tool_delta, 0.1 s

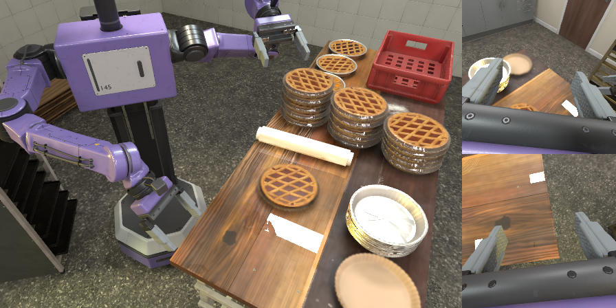R -115 643 412, 59 75 -32, -48 0 -88, 94. L 132 374 727, 24 29 -93, -97 4 -24, 94. Camera 792, 0 70 72, 100 0 0

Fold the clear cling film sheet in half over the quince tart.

R500500500500500500460 L503507518503498498494
